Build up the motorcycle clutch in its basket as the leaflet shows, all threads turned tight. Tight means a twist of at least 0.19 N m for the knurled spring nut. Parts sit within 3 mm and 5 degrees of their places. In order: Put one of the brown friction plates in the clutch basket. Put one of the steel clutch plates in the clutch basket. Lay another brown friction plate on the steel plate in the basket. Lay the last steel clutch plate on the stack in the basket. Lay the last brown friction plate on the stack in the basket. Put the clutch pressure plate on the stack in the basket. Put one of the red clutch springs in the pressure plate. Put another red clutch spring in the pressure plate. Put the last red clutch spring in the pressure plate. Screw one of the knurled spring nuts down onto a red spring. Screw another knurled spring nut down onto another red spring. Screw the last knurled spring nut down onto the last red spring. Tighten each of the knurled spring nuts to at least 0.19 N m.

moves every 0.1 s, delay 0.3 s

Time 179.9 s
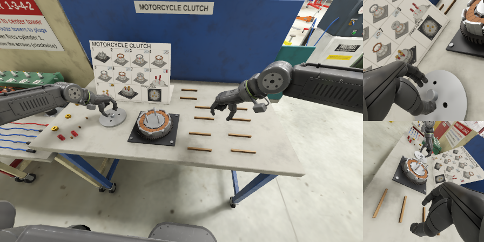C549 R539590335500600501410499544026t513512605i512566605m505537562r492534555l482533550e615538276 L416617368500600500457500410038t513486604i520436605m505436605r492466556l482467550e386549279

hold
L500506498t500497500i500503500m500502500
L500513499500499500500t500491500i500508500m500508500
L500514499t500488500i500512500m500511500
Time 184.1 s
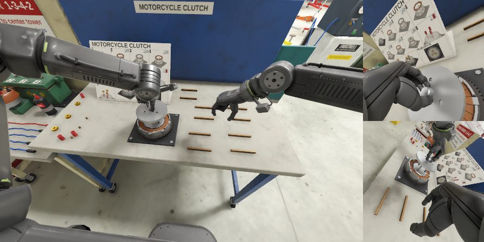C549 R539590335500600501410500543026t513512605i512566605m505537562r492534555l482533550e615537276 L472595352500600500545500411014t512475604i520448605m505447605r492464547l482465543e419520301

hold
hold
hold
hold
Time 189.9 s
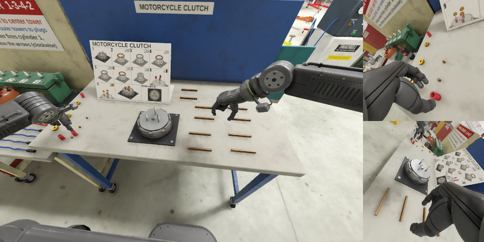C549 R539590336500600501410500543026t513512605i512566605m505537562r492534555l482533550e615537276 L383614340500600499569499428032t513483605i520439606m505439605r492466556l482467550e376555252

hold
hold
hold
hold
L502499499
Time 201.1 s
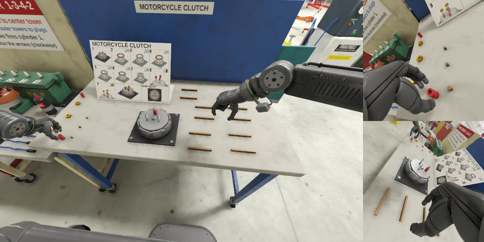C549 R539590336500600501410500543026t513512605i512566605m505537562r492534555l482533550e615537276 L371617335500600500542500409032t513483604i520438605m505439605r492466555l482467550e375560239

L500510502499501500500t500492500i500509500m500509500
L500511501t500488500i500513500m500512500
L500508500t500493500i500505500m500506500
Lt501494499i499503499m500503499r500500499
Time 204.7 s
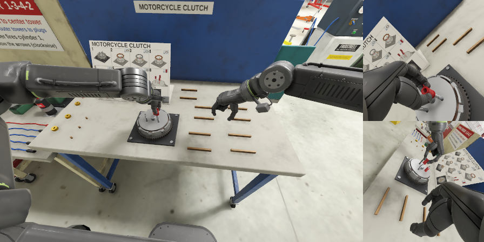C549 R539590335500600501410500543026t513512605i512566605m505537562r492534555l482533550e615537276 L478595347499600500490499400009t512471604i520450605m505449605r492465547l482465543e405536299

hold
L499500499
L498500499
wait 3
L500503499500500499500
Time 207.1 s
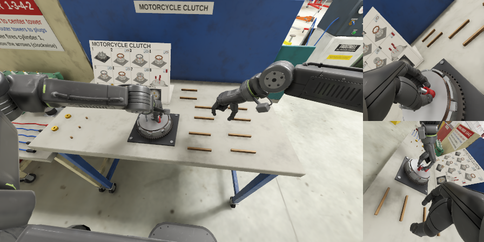C549 R539590335500600501410500543026t513512605i512566605m505537562r492534555l482533550e615537276 L478606348500600500490500400012t512473604i520449605m505448605r492465547l482465543e406542300

Lt500508500i500491500m500492500r500502502
Lr500501505l500502504
Lt501505500l500501503
Lm500498500r500500503l501501505
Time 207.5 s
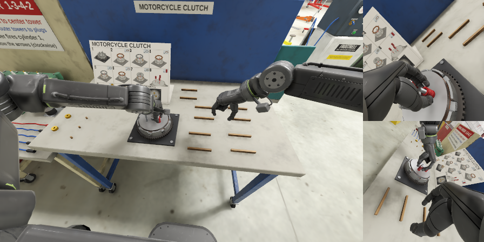C549 R539590335500600501410500543026t513512605i512566605m505537562r492534555l482533550e615537276 L478606348500600500490500400023t512478604i520442605m505443605r492466548l481465543e406542300

Lr500500502
Lr500500503l501501503
Lr500500502
Ll500500501
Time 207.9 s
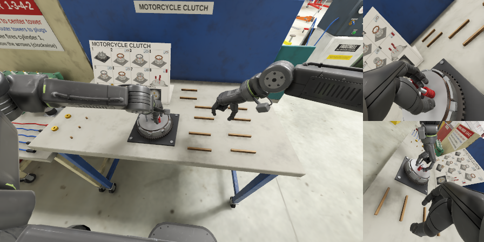C549 R539590335500600501410500543026t513512605i512566605m505537562r492534555l482533550e615537276 L478606348500600500490500400032t513483604i520439605m505439605r492466553l482467548e406542300

Lr500500501
L500496499
L499481499
L495466499
L477465501e480486481
L457474503e469494471
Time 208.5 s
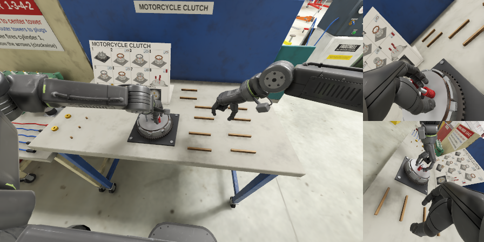C549 R539590335500600501410500543026t513512605i512566605m505537562r492534555l482533550e615537276 L478605348500600500490500400032t513483604i520439605m505438605r492466555l482467550e405541300

L442485505e463503464
L435490506e462509460
L433493506e466511459
L435494505
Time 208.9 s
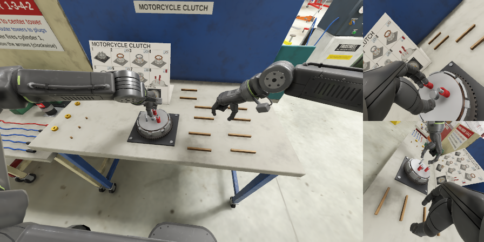C549 R539590335500600501410499543026t513512605i512566605m505537562r492534555l482533550e614537276 L468595349500600500490500401032t513483604i520439605m505438605r492466555l482467550e395538290

L442494505
L452495504
L469496502
hold
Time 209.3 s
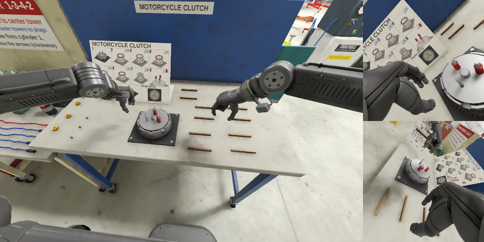C549 R539590335500600501410500543026t513512605i512566605m505537562r492534555l482533550e615537276 L444592351501600500490500401032t513483604i520439605m505438605r492466555l482467550e384543275

hold
hold
hold
hold
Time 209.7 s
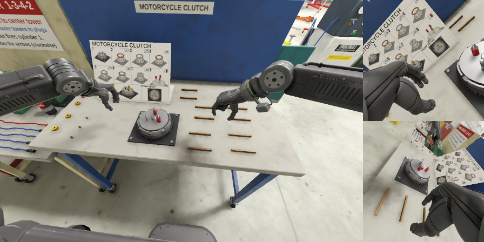C549 R539590336500600501410500543026t513512605i512566605m505537562r492534555l482533550e615537276 L434591352501600500490500401032t513483604i520439605m505438605r492466555l482467550e382544271

hold
hold
L501499499
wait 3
B501503500
B506513500
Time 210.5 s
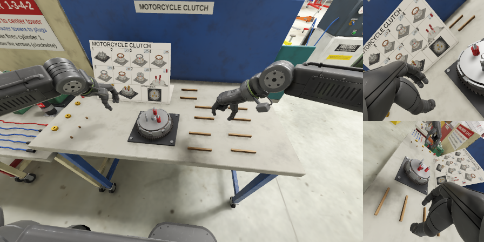C549 R539590335500600501410500543026t513512605i512566605m505537562r492534555l482533550e615537276 L434591352500600500490500400032t513483604i520439605m505438605r492466555l482467550e382544271

B512527500
B517540499
B520548499
B521552500
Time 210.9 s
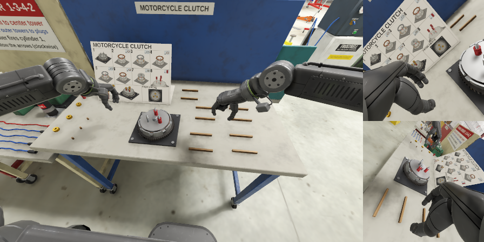C548 R539590336499600501410499543026t513512605i512566605m505537562r492534555l482533550e612538278 L433590353500600500490500400032t513483604i520439605m505438605r492466555l482467550e380544273

B520550500
B518543500
B514533500
B509521500
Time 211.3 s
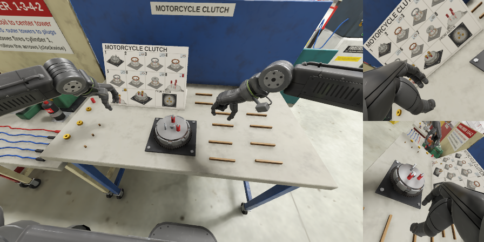C549 R540590335500600500410500543026t513512605i512566605m505537562r492534555l482533550e616537276 L434591352501600499490500401032t513483604i520439605m505438605r492466555l482467550e383544271

L504498498
hold
hold
hold
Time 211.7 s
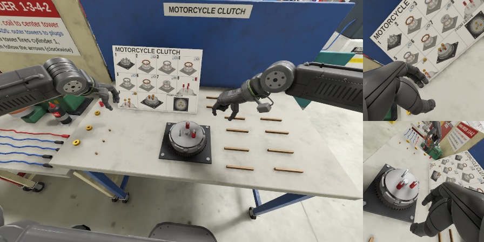C549 R540590335500600500410500543026t513512605i512566605m505537562r492534555l482533550e617537275 L435591352501600500490500401032t513483604i520439605m505438605r492466555l482467550e384544270

hold
hold
hold
hold
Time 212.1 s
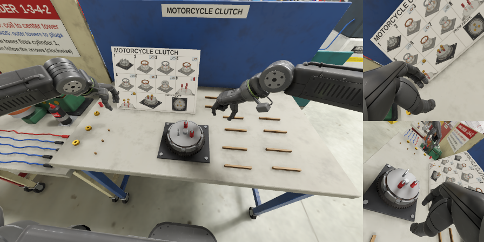C549 R539590336500600501410500543026t513512605i512566605m505537562r492534555l482533550e615537276 L434591352500600500490500400032t513483604i520439605m505438605r492466555l482467550e382544272

R518499489 L487504511500495500500
R534500480 L471511525500490500500
R548500473 L459516536500485500500
R553500470 L456517540501483501500
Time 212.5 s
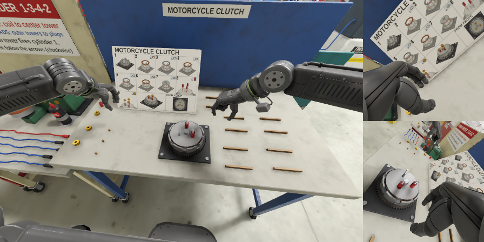C549 R541590335500600501410500543026t513512605i512566605m505537562r492534555l482533550e616538275 L433591353500600500492500400032t513483604i520439605m505438605r492466555l482467550e382544272

R555499469e525513450 L454517542501483501500
R555500469e521512449 L453517542501483501500
R549500472 L452518543501483501500
R541500476 L452519542501483501500
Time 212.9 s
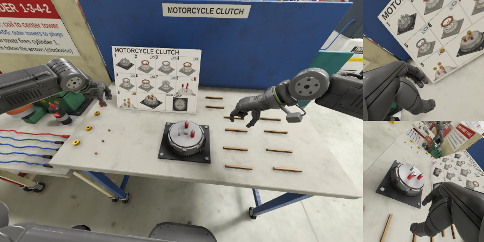C549 R559590325500600501410499543026t513512605i512566605m505537562r492534555l482533550e627543258 L417598367501600499511499401032t513483604i520439605m505438605r492466555l482467550e385545277

R526500485 L455522540501483501500e526507534
L460526536501485501500e529510534
R503499498 L471532526502489501500
L482534516502493501500
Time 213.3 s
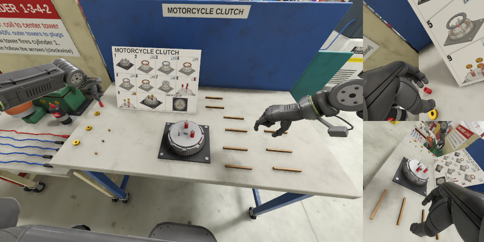C548 R574590317499600501410499543026t513512605i512566605m505537562r492534555l482533550e631547243 L400605383501600499531499405032t513483604i520439605m505438605r492466555l482467550e392547288

L492524506
L497511501
hold
hold
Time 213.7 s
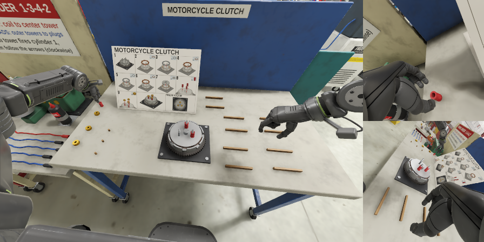C549 R575590316500600501410500543026t513512605i512566605m505537562r492534555l482533550e632547242 L392616390500600500541500409032t513483604i520439605m505438605r492466555l482467550e399552295

hold
hold
hold
hold
R499500499
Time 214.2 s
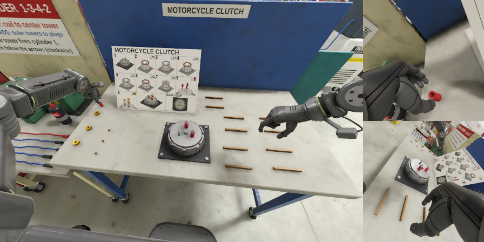C549 R575590316500600501410500543026t513512605i512566605m505537562r492534555l482533550e632547242 L392617390500600500541500409032t513483604i520439605m505438605r492466555l482467550e399553296

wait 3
L502505498t500498500i500503500m500502500
L503511496499500500500t500492500i500508500m500508500
L503512497t500489500i500512500m500511500
L502509498t500489500i500511500m500511500
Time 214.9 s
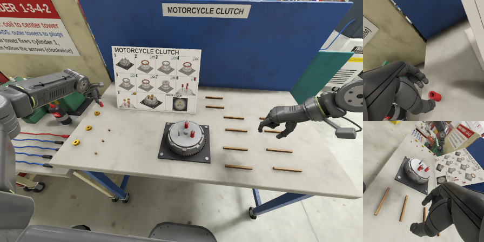C549 R575590316500600501410500543026t513512605i512566605m505537562r492534555l482533550e632547243 L392617390500600500541500409032t513483604i520439605m505438605r492466555l482467550e399553296

Lt500496500i500505500m500505500
Lt500501500m499500500
Lt500495498i499502499m500502499
R500499499 L500500499t501487496i499506498m500505498r500500498l500500498
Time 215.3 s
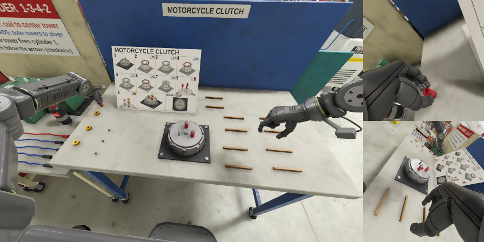C549 R575590316500600501410500543026t513512605i512566605m505537562r492534555l482533550e632547243 L392621390500600499541500409012t513474604i520450606m505449605r492466555l482467550e400554296

Lt502483494i498508497m500508497
L500497498r500500497l501500498
L503486497i498509497m499509496l501500498
L508473495500501500500t501485495r500500498
